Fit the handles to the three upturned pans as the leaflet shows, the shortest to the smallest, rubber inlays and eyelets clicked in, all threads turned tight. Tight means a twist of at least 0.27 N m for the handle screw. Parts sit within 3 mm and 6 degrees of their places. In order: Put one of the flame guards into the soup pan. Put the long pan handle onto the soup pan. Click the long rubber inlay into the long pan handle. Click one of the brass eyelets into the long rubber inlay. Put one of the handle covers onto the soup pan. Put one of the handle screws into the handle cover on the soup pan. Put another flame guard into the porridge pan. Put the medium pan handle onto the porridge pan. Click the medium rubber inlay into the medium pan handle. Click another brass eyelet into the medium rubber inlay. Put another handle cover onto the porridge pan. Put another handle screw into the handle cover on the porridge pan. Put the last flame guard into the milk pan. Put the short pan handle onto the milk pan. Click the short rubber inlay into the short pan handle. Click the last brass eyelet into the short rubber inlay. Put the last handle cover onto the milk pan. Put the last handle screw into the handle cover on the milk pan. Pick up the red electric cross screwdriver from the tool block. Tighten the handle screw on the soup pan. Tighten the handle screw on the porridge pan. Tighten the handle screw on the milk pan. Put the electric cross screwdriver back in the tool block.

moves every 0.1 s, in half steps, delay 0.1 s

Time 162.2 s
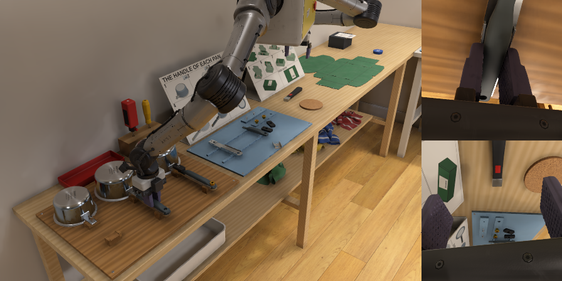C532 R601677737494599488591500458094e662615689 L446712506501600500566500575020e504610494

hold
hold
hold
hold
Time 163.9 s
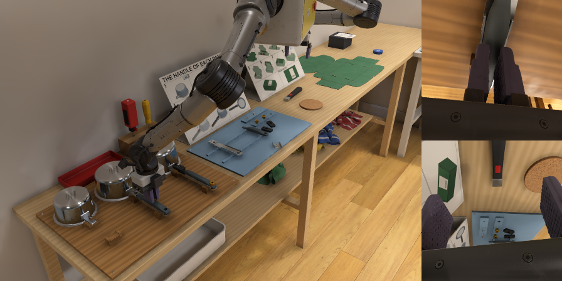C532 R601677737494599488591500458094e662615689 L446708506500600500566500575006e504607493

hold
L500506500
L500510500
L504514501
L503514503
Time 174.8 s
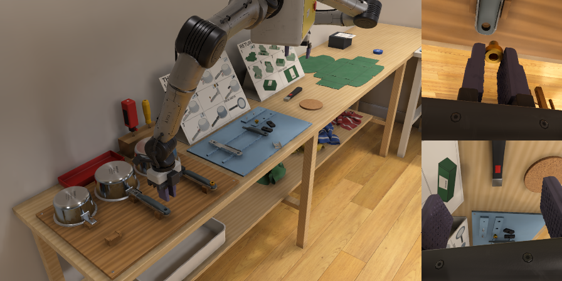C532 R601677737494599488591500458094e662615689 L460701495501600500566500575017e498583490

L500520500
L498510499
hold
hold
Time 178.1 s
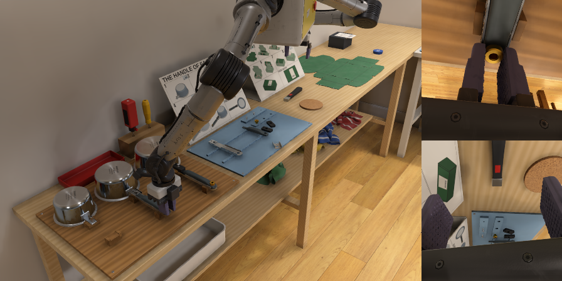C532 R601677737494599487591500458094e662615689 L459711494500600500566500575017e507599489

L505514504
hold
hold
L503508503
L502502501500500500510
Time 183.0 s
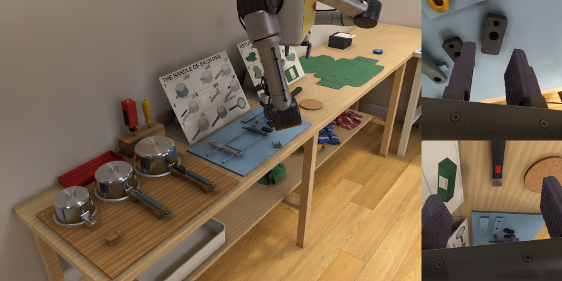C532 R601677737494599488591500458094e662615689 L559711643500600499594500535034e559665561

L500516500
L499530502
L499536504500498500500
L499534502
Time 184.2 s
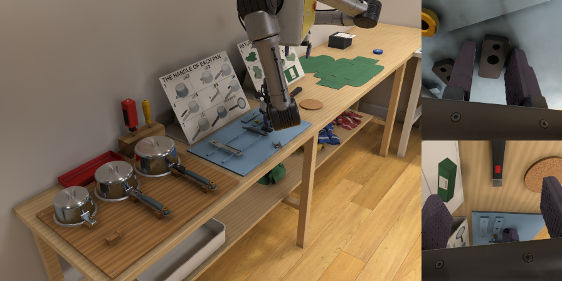C532 R601677737494599488591500458094e662615689 L559720643500600500593500535028e558666562

hold
hold
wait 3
L500484500
L498468499e497500497
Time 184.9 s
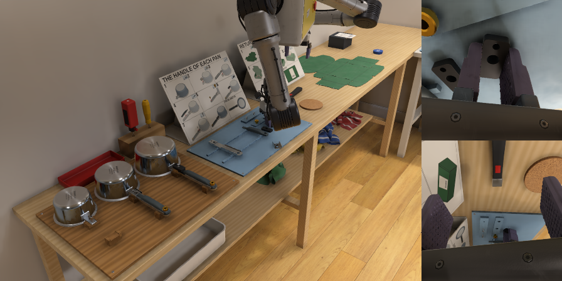C532 R601677737494599488591500458094e662615689 L559720643500600500594500535023e558666562

L492454491
L479450481498496499500
L457456457498492499500
L435466438500488500500
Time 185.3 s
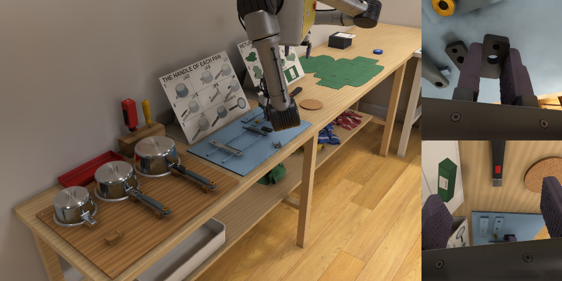C532 R601677737494599488591500458094e662615689 L557711641500600500593500536023e557665559

L423476426500486500500
L421484423500486500500
L423488426500486500500
L423490426500488500500
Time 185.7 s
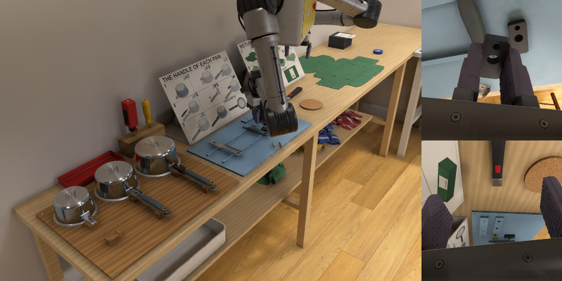C532 R601677737494599487591500458094e662615689 L542706627500600500589499545023e552663546

L421490425499488502500e456476432
L421490425499488502500e454472433
L421490425498488499500
L421490425500488500500
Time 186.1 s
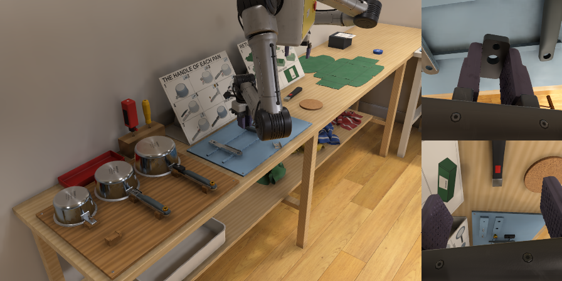C532 R601677737494599487591500458094e662615689 L525703611500600500585500553023e543658531

L421490425500488500500
L421490423500488500500
L421490425499490502500
L423490426499490502500
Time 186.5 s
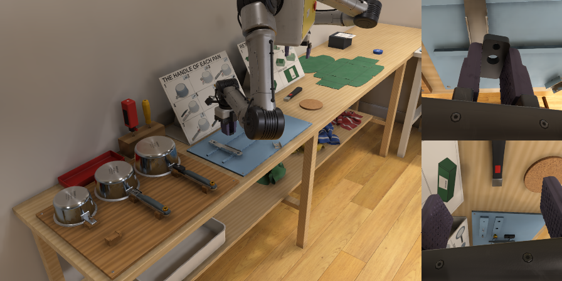C532 R601677737494599487591500458094e662615689 L509701595501600500580499560023e534649518

L423490424500490500500
L421490423500492500500
L421490425500492500500
L421490425500492500500
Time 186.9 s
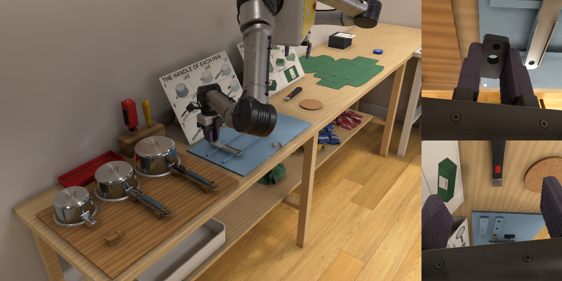C532 R601677737494599487591500458094e662615689 L492699579500600500576500565023e526638506

L423490426499492502500
L421490425497494501500
L423490426498494499500
L421490425500494500500
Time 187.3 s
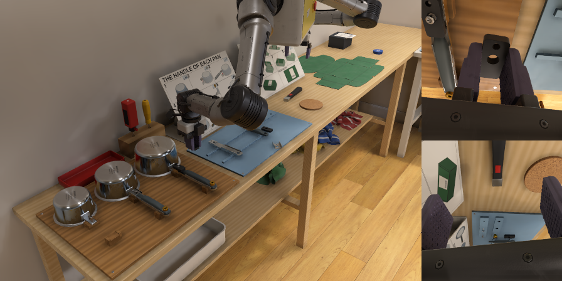C532 R601677737494599487591500458094e662615689 L476697563500600500572500569023e518626498

L421490423
L421490423500496500500
L421488425500494500500
L423488426e478480497
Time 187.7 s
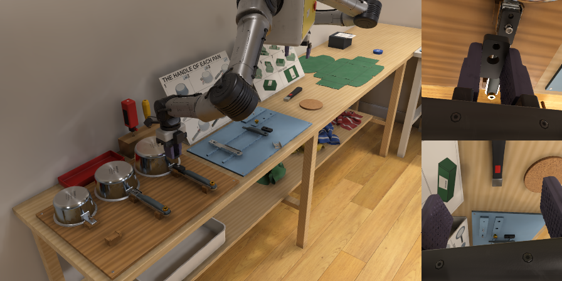C532 R601677737494599487591500458094e662615689 L457695545500600500569500572023e510614494

L423492426499496502500
L423494426
L426498429499496502500
L434504436
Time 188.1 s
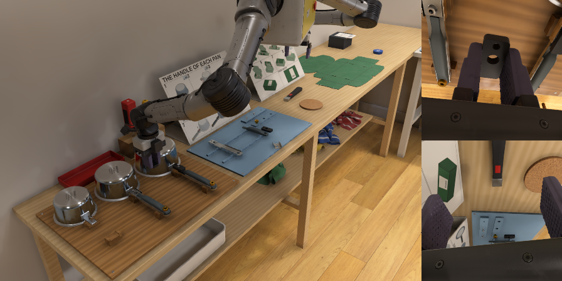C532 R601677737494599488591500458094e662615689 L440693529500600500567500574023e506613495

L452514454498498499500
L468520469
L484522485
L495518494
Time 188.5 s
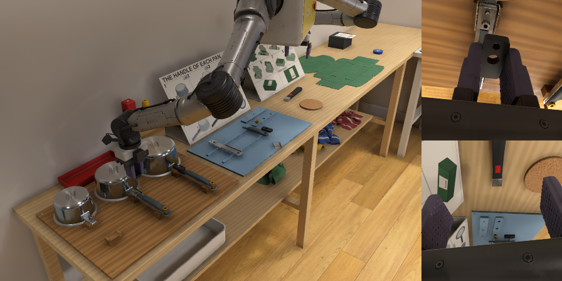C532 R601677737494599488591500458094e662615689 L431695520500600500566500575023e503617498

L500510500
hold
hold
L503512497
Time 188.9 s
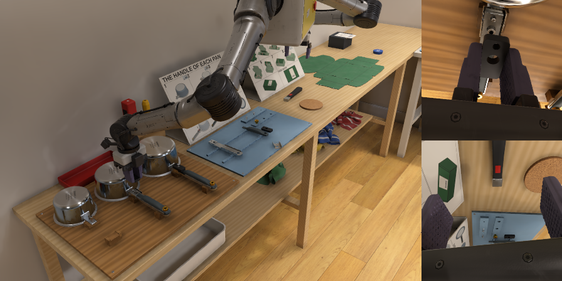C532 R601677737494599488591500458094e662615689 L430698520500600500566500575023e502618499

L504524493
L506536495
L503538499
L500536500
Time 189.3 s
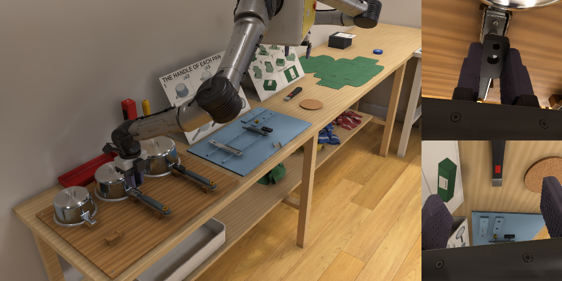C532 R601677737494599488591500458094e662615689 L431703519500600500566500575023e503621500

L500528500
L500520500
L501512498
L500506500
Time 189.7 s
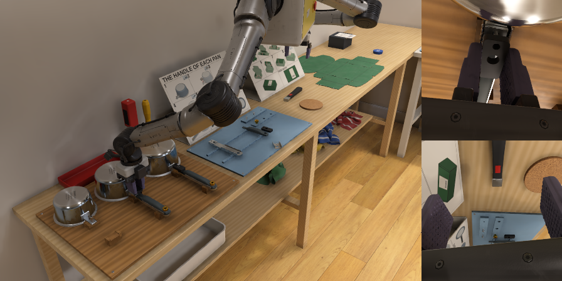C532 R601677737494599488591500458094e662615689 L431709519500600500566500575023e502625503

hold
L500500500
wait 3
L500502500
L500504500
L500506500
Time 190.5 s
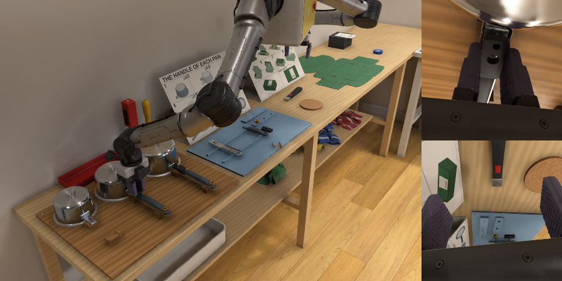C532 R601677737494599488591500458094e662615689 L431709519500600500566500575023e502626503

L500506500
L500506500
L500506500
L500508500
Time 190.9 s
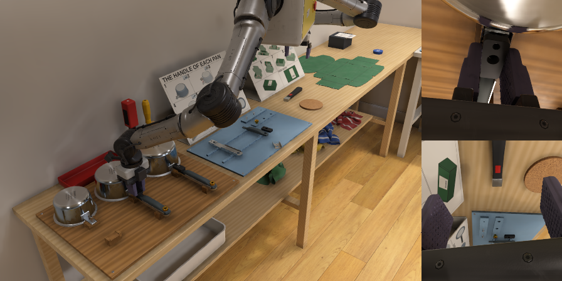C532 R601677737494599488591500458094e662615689 L431711519500600500566500575023e502627504

L500508500
hold
hold
L500502500500500500510
L500502500500500500509
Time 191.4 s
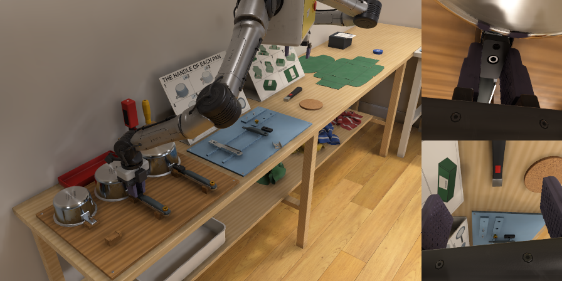C532 R601677737494599488591500458094e662615689 L431712519500600500566500575023e502627504

hold
hold
hold
hold
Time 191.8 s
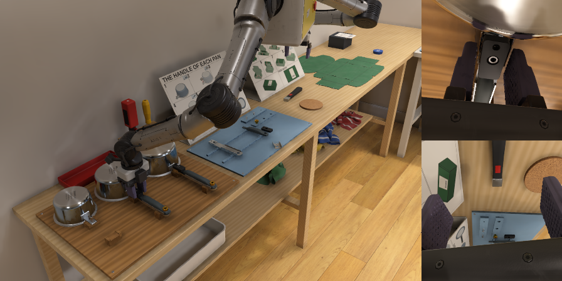C532 R601677737494599488591500458094e662615689 L431712519500600500566500575032e502628505

L500496500500500500492
L500484500
L503472503
L517462518
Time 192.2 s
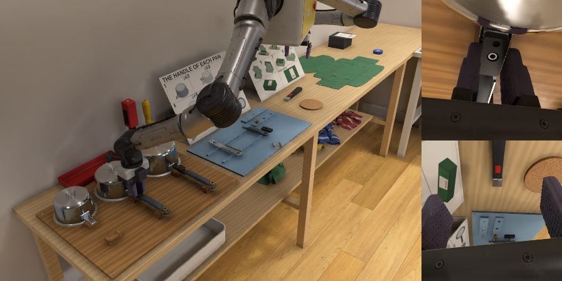C532 R601677737494599488591500458094e662615689 L431710519500600500566500575024e502627504

L539462537
L557472558
L570484572
L576492578
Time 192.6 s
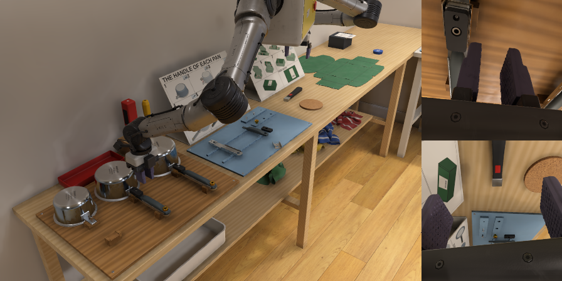C532 R601677737494599488591500458094e662615689 L442703530499600500566501575024e508620497

L578496579
L576500578
L574502579e529526507
L575502582e532534512
